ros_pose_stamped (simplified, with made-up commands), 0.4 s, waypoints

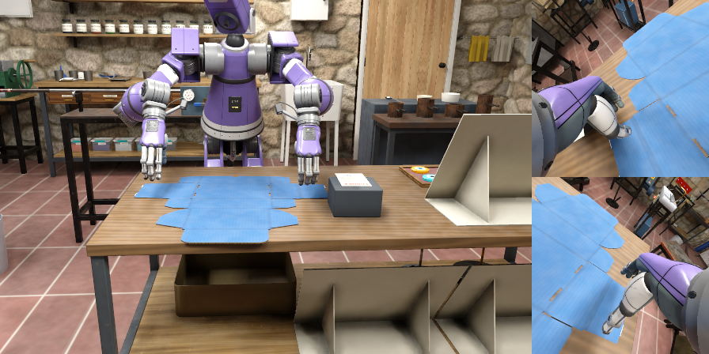R 593 -258 74, -12 2 -99, 99 -11 -12, 96, tips 15 -12 123, 21 106 124, 4 106 125, -13 107 122. L 697 137 67, -20 2 -98, -97 12 20, 40, tips 15 -19 125, 21 -74 125, 4 -74 125, -12 -75 122. Base. Camera 1836 -131 416, -95 14 -29, 14 99 1
right_pose: {position: {x: 0.5933, y: -0.2583, z: 0.0744}, orientation: {x: -0.743, y: -0.666, z: 0.041, w: 0.047}}
right_gripper: {position: 0.0960}
right_thumb: {thumb_x: 0.0150, thumb_y: -0.0121, thumb_z: 0.1230}
right_index: {index_x: 0.0211, index_y: 0.1057, index_z: 0.1242}
right_middle: {middle_x: 0.0040, middle_y: 0.1063, middle_z: 0.1253}
right_ring: {ring_x: -0.0125, ring_y: 0.1067, ring_z: 0.1216}
left_pose: {position: {x: 0.6972, y: 0.1366, z: 0.0670}, orientation: {x: 0.660, y: -0.745, z: -0.074, w: 0.067}}
left_gripper: {position: 0.0398}
left_thumb: {thumb_x: 0.0146, thumb_y: -0.0192, thumb_z: 0.1248}
left_index: {index_x: 0.0210, index_y: -0.0741, index_z: 0.1251}
left_middle: {middle_x: 0.0041, middle_y: -0.0738, middle_z: 0.1249}
left_ring: {ring_x: -0.0124, ring_y: -0.0747, ring_z: 0.1217}
base: {forward: 0.0000, left: 0.0000, turn_left: 0.000}

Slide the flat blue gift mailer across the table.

right_pose: {position: {x: 0.6179, y: -0.2435, z: 0.0693}, orientation: {x: -0.748, y: -0.661, z: 0.038, w: 0.045}}
right_thumb: {thumb_x: 0.0149, thumb_y: -0.0120, thumb_z: 0.1231}
right_index: {index_x: 0.0211, index_y: 0.1056, index_z: 0.1243}
right_ring: {ring_x: -0.0126, ring_y: 0.1067, ring_z: 0.1216}
left_pose: {position: {x: 0.6980, y: 0.1371, z: 0.0681}, orientation: {x: 0.660, y: -0.745, z: -0.071, w: 0.063}}
left_gripper: {position: 0.0402}
left_thumb: {thumb_x: 0.0151, thumb_y: -0.0193, thumb_z: 0.1243}
left_index: {index_x: 0.0209, index_y: -0.0748, index_z: 0.1251}
left_middle: {middle_x: 0.0041, middle_y: -0.0740, middle_z: 0.1249}
left_ring: {ring_x: -0.0124, ring_y: -0.0746, ring_z: 0.1217}
base: {forward: -0.0001, left: -0.0001, turn_left: 0.000}
